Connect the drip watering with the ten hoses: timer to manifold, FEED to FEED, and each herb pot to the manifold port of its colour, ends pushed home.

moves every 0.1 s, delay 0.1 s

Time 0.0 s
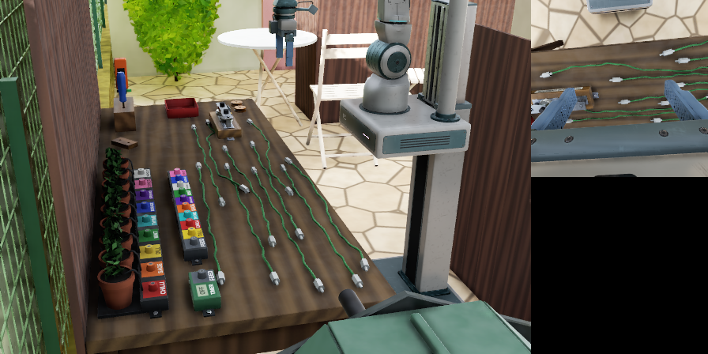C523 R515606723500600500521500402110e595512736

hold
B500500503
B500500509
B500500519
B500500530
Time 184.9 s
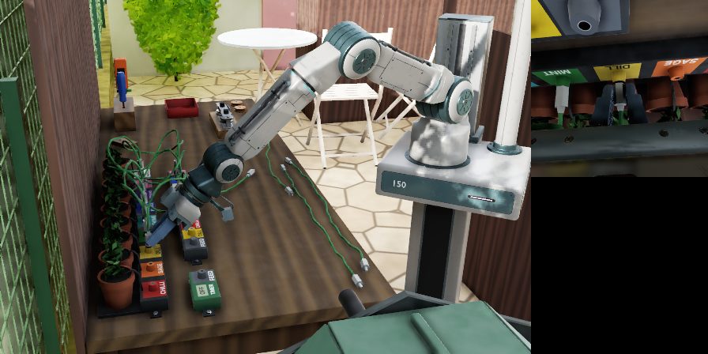C523 R437662543430570485521500402015e543567570

R500528501
R497503499500500500500
hold
R497503499500500499500
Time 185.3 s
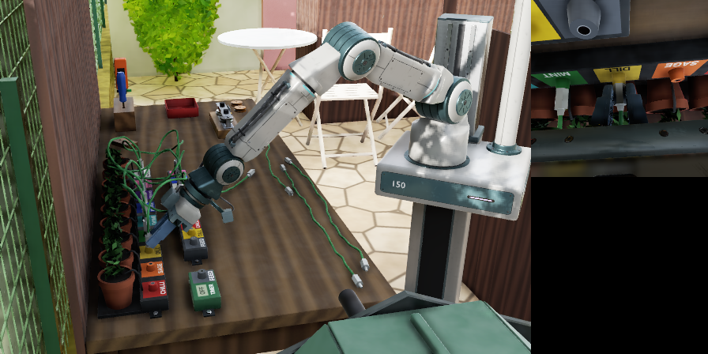C523 R437662543430570485521500402015e544567570

hold
hold
hold
R497501499
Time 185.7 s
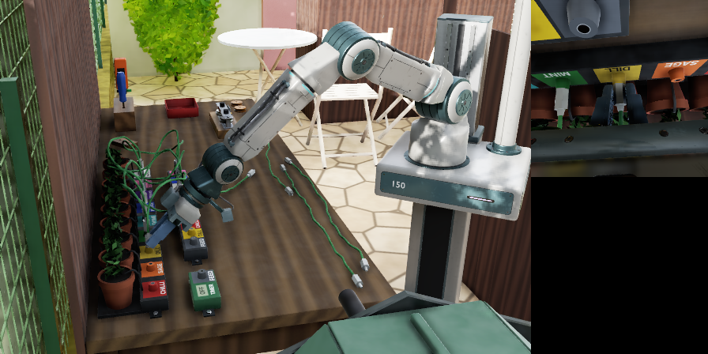C523 R437662543431571485521500402015e544567570

R497499499
hold
hold
R500500500500500500500
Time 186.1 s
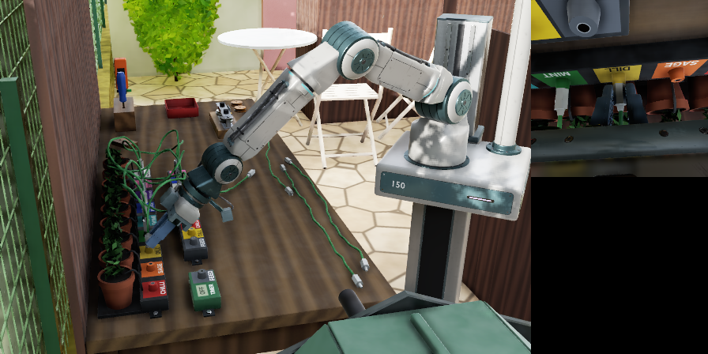C523 R436662543431571485521500402015e544567571

hold
hold
hold
R500500500500500500514
hold
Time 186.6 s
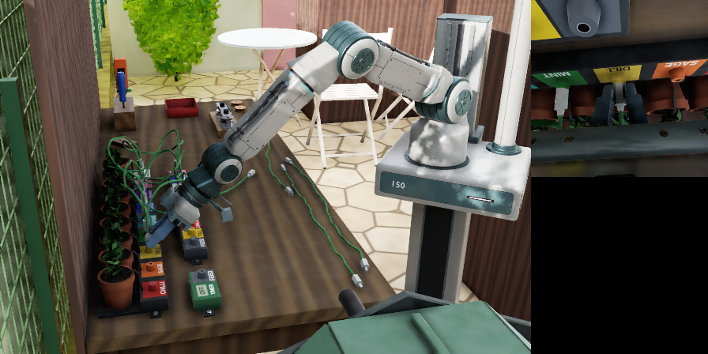C523 R436662543431571485521500402015e544566571

hold
hold
R503496500500500501500
R510487502
R520477504
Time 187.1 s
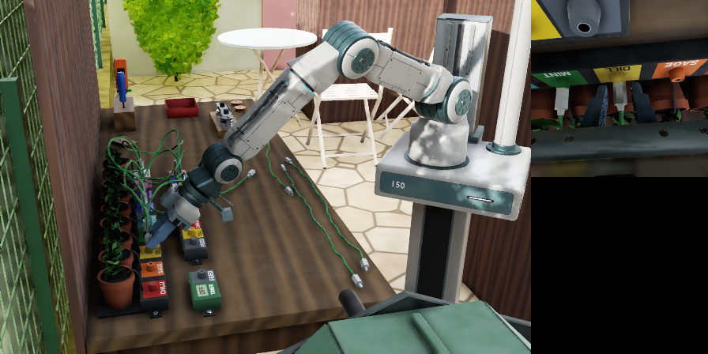C523 R437662543431571485521500402029e544566570

R529468507501499499500
R537463508501497496500
R542460510503494490500
R543463517505490484500
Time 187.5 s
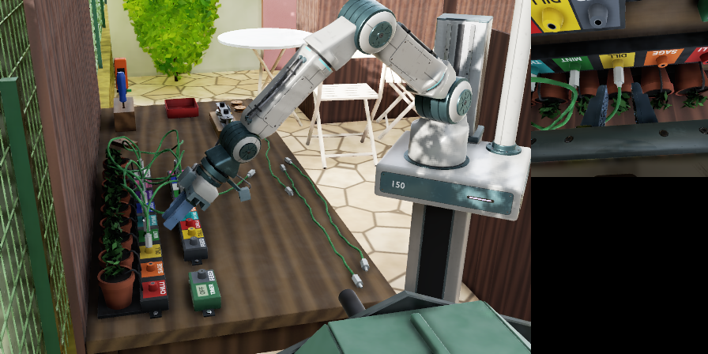C523 R448649545433572484523500403029e553551574

R540472530507487480500
R534483544508486479500
R526494554509486478500
R520503559510486478500
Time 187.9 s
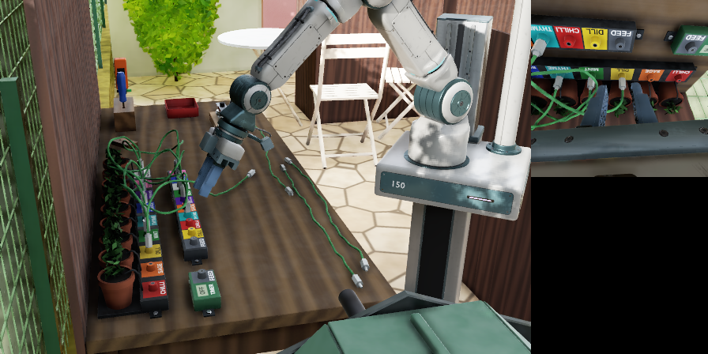C523 R465637557456588483539501408029e556534597

R515509562511485479500
R514512563513485480500
R512513564514486481500
R511514564515486482500
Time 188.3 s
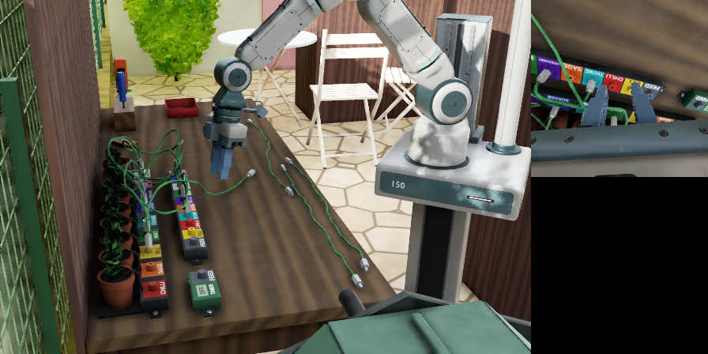C523 R473640583487599492558501418029e551535612

R510515565515486482500
R509515565516486483500
R508516565518486484500
R508516562518486486500
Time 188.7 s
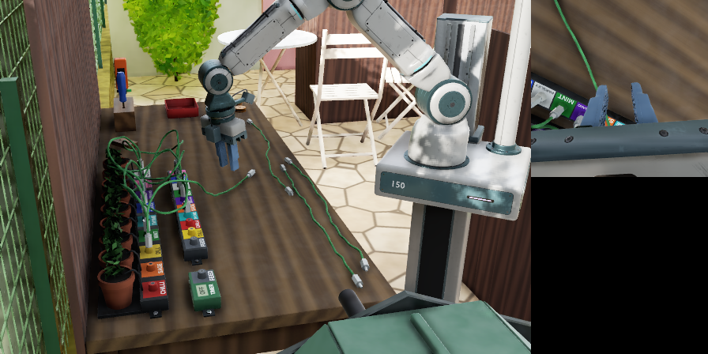C523 R478646610513598514574500432029e543541617

R507517560519486487500
R506517556520486488500
R505517548520486489500
R505517539518487491500
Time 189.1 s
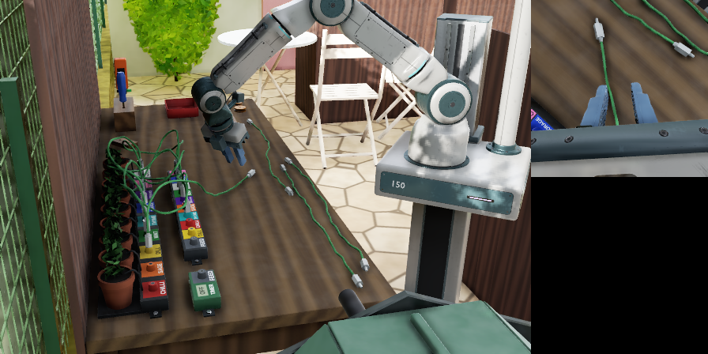C523 R482653636526586543586500449029e536549616

R505516529514491494500
R503513518509494496500
R501507508
hold
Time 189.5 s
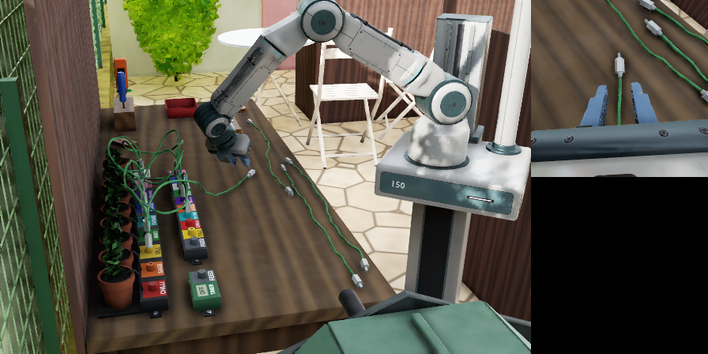C523 R484660649528573563592499461029e531557612

hold
hold
hold
R505505510501501501500
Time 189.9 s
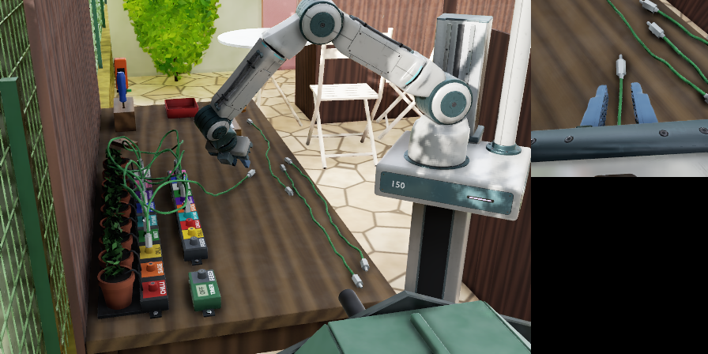C523 R484660650527572564592499462029e531557612

R510510521502502502500
R513515526502503501500
R512517525501503500500
R509519520
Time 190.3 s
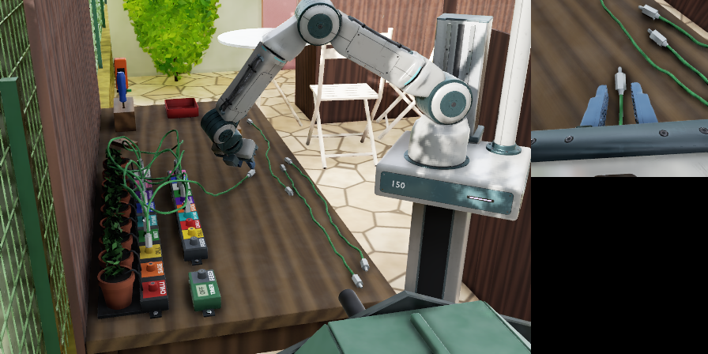C523 R488665658528571565591501459029e530558613

R507518515500501500500
R504515508
R502511503
R500506501
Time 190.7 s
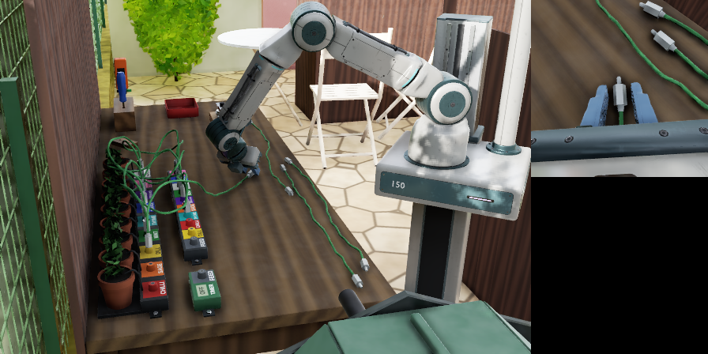C523 R490672663529571564591501458029e528562616

hold
hold
R500500500500500500471
hold
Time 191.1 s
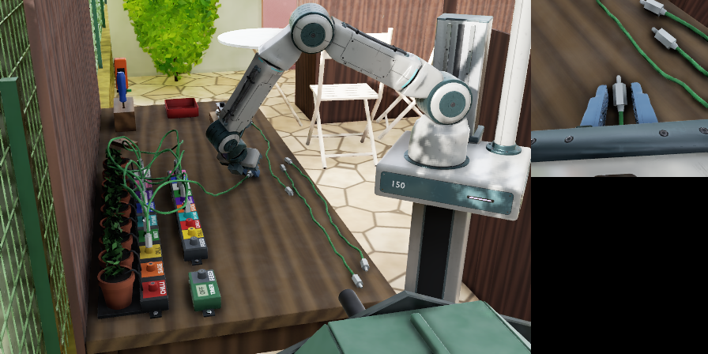C523 R490673663529571564591501458029e527563616

hold
hold
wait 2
R500490499
R500478497498501501500
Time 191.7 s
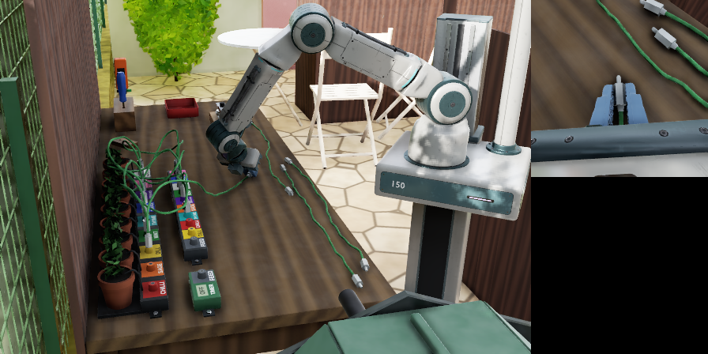C523 R490673663529571564591501458015e527563616

R500466491493505503500
R500460484488508505500e522464519
R499459473485510508500e527462519
R498461462483512510500
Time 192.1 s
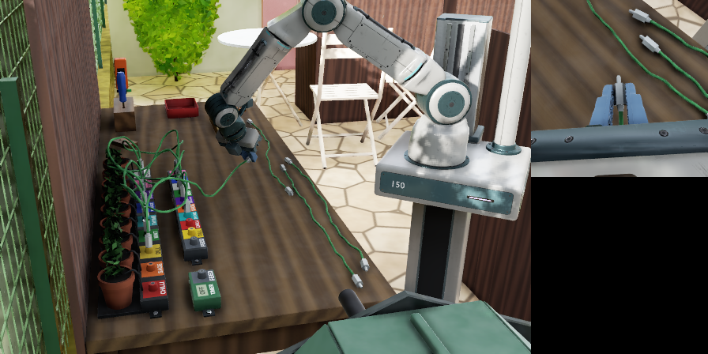C523 R490658658529580553587501451015e534552620

R496468451482513511500
R495475445482512512500
R495483442483512513500
R495489440483513514500
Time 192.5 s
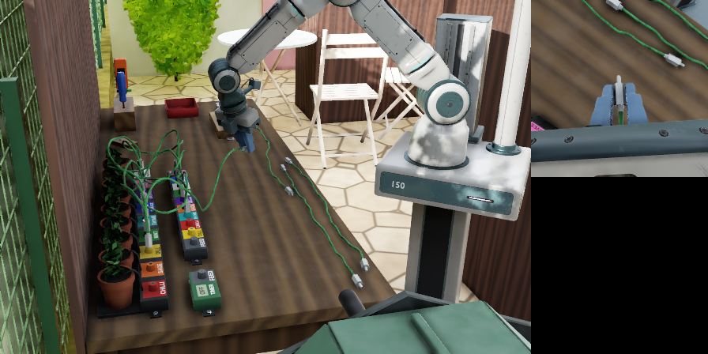C523 R488645637521594526577501436015e545538623

R493493439484513515500
R492495439485512515500
R491497439486512516500
R490498439486512517500
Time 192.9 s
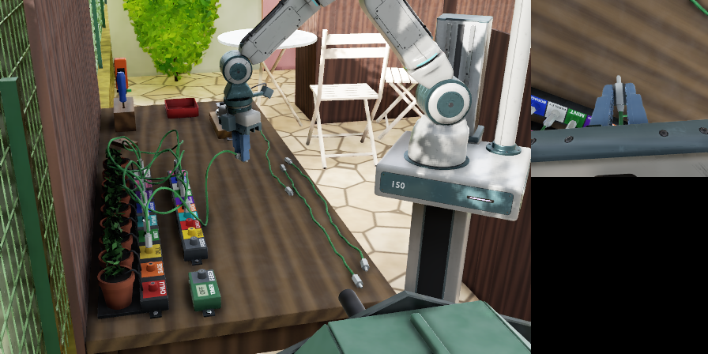C523 R485642611501600502563501423015e553532621

R490499441487512517500
R488499441488512518500
R485499442489512519500
R481499444489512519500
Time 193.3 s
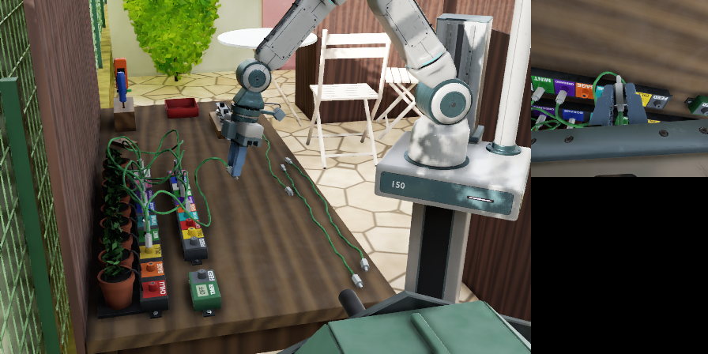C523 R479642586474596487548501412015e558529615

R474500448490512519500
R466503456492512520500
R462511470493512520500
R463518484494511519500
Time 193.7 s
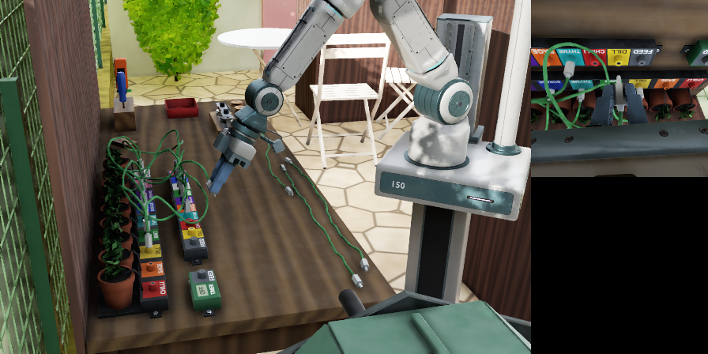C523 R467643565446582482531500405015e559532599

R473525495496509516500
R485528499498506511500
R494525501
R498519502
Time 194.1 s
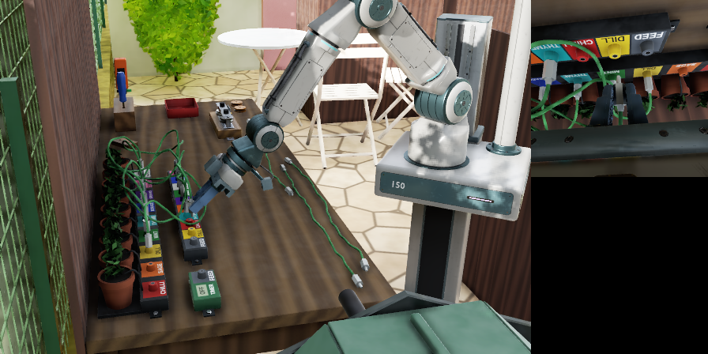C523 R458653562429569485520499402015e554543583

R500511502
hold
R500500500
hold
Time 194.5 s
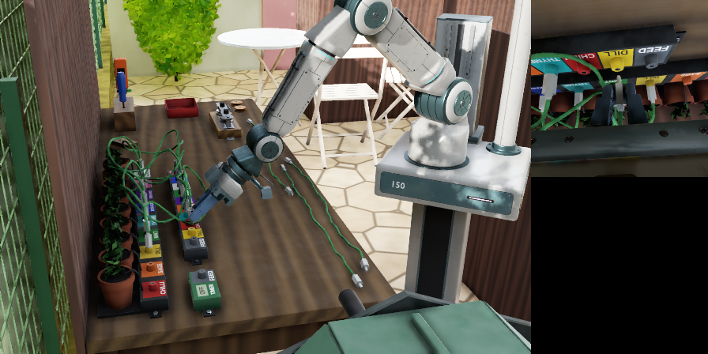C523 R457657563429569485520500402015e551547582

hold
R500501500500500501500
R499503501500500502500
R499505501
R499506500501499501500
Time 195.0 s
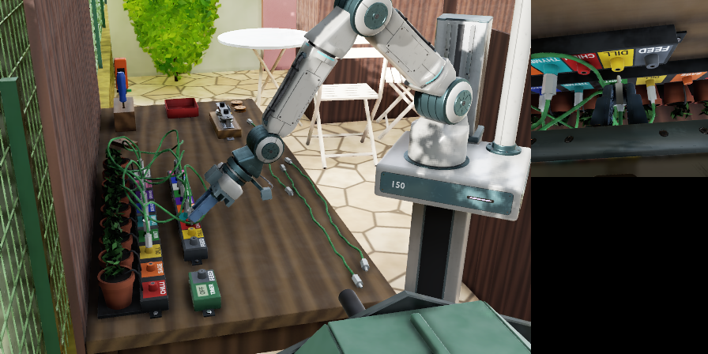C523 R457657563428568485520500402015e551547581

R500506500
R500506500500500500500
R500505500
R500505500
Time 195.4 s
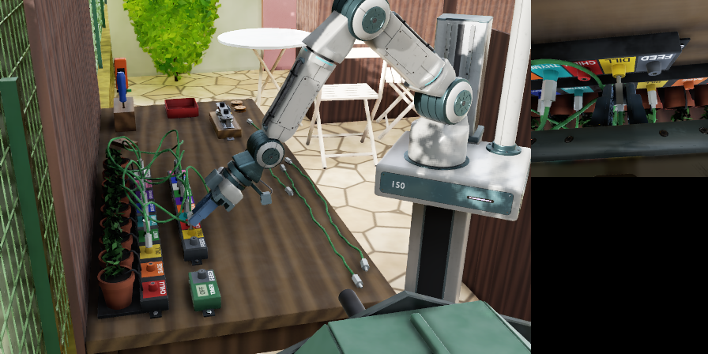C523 R457660563427567485521501402015e550549580

R500508500
R500510500
R500511500
R500513500
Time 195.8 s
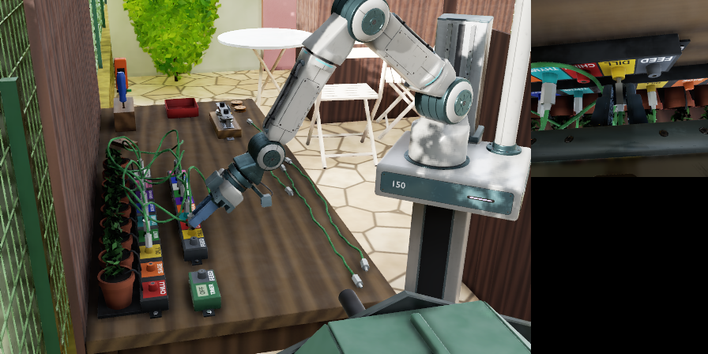C523 R457661563426566484521500402015e549550580

R500514500
R500516500
R500518500
R500520500
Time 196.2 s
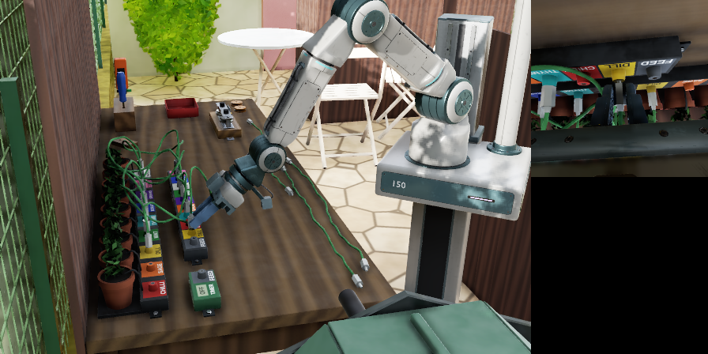C523 R457661563425565484521500402015e549551580

R500522500
R499524500
R497501499500500499500
hold
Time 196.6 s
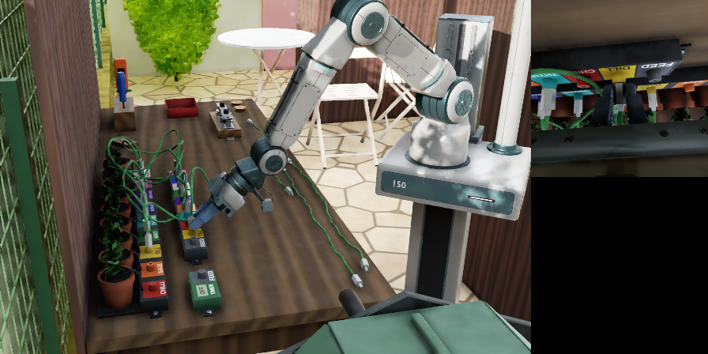C523 R457662563425564484521500402015e548552579

R498499499500500500500
hold
hold
hold
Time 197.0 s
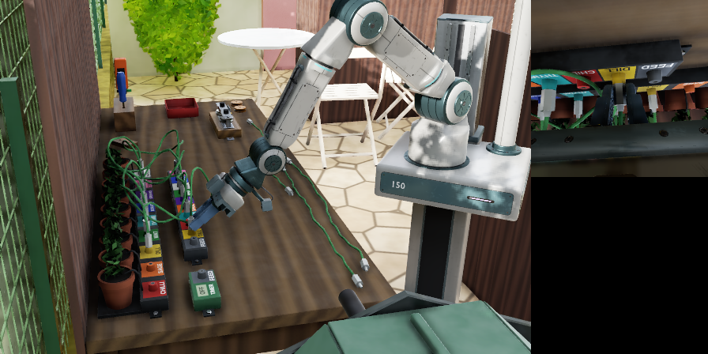C523 R457662563425565484521500402015e549551579

R498497499
R498495499
hold
hold
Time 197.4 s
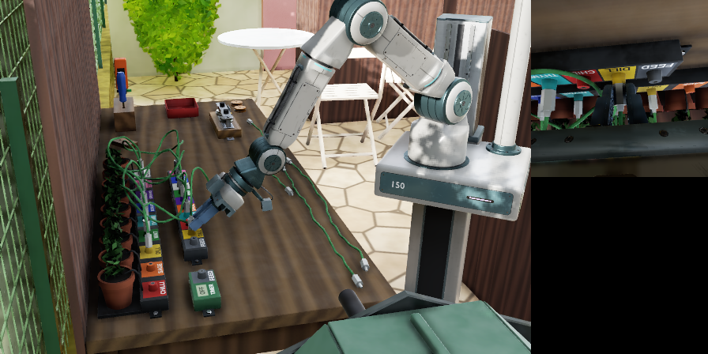C523 R457662563426565485521500402015e549551579

R500499500500500500500
hold
hold
hold
R500500500
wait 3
R500500500500500500514
hold
hold
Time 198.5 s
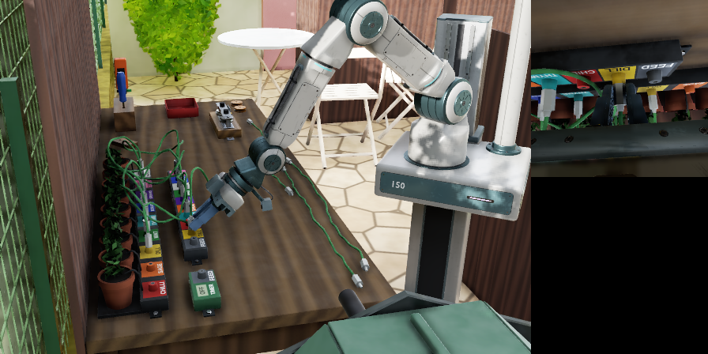C523 R457662563426565485521500402015e549551579

hold
R502497501
R509488502499500502500
R517479505500500501500
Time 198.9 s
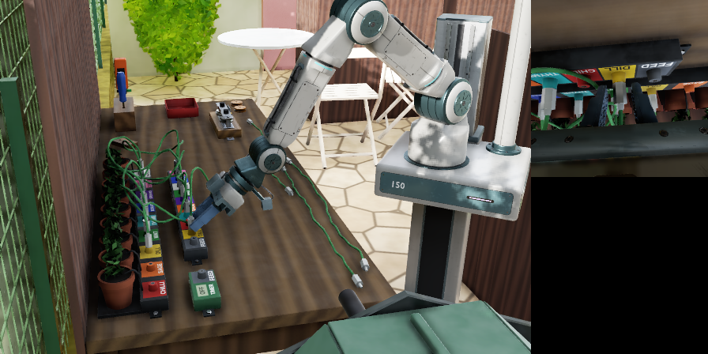C523 R458661563426565484521500402029e549551579

R524476511501503497500
R526478517501507492500
R525484524502512487500
R524488530502515483500
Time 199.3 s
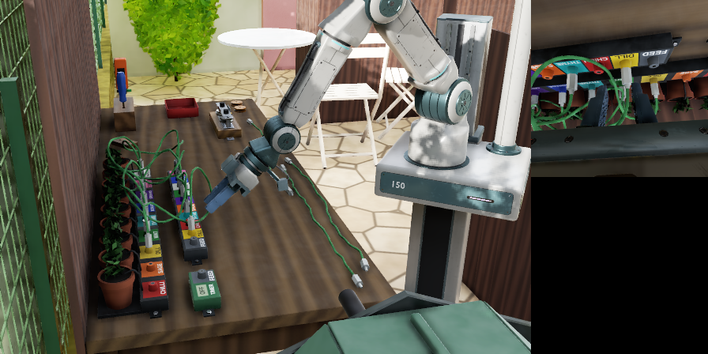C523 R468652568429570490514500401029e558541582

R524492534501516480500
R522495537500517480500
R520497537499517480500
R520499537498517480500
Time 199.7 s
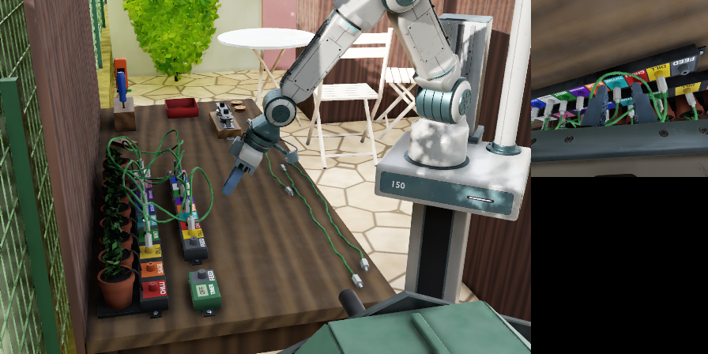C523 R478649583451587504490499401029e567534581

R519500538497517480500
R518501538496517481500
R518501537494517481500
R518501536493517482500
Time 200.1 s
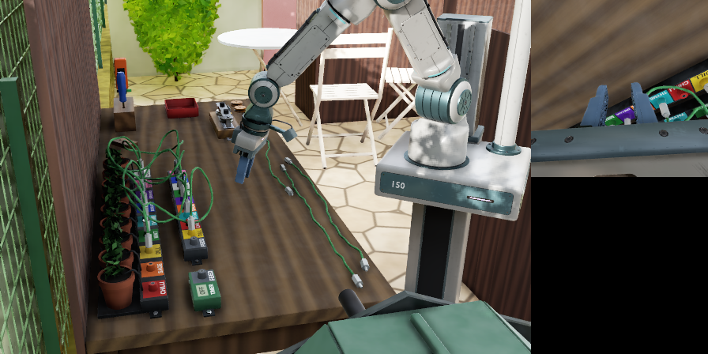C523 R486649598479597508465500406029e565533586

R517501536492517482500
R517502534491517483500
R517502534489517484500
R516502534488517484500
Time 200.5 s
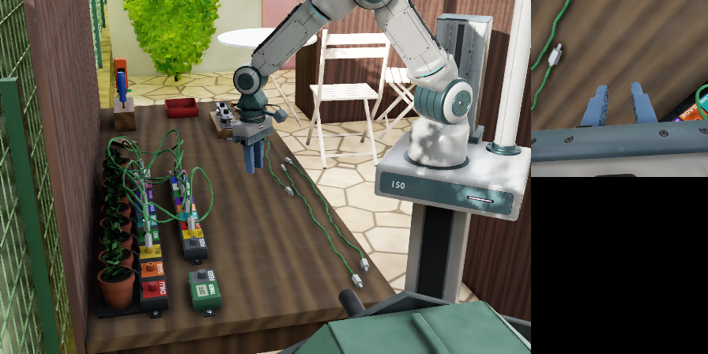C523 R494650613505600496443500418029e557534595

R515502533488516485500
R515503532487516486500
R515503532486517487500
R515504533485517488500
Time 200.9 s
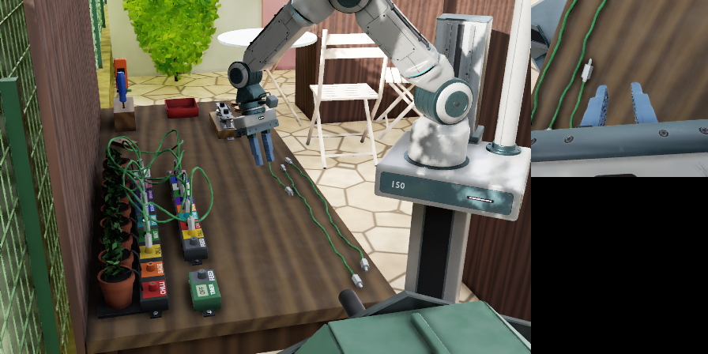C523 R501650628522594474424500435029e548538608

R514505532484517489500
R514506531484517490500
R514509529483516491500
R513512524484515492500
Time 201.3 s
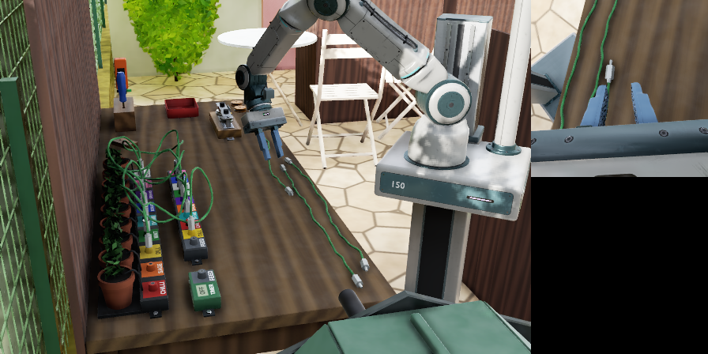C523 R507653641526580447410500456029e539545625

R511515515488511494500
R508516506492507497500
R504510500
hold
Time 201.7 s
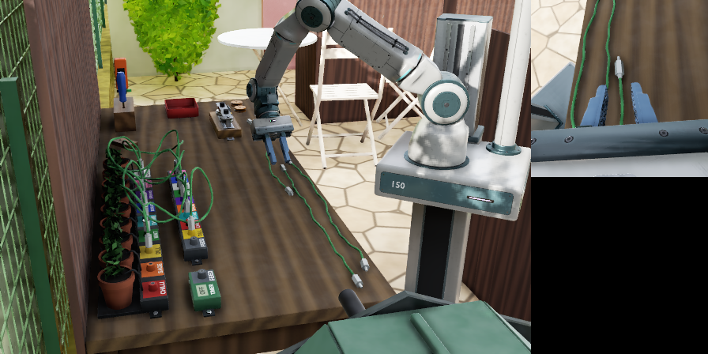C523 R512659647522568430405500470029e534554638

R500500500
hold
R501501498500501500495
R504504488500500500500
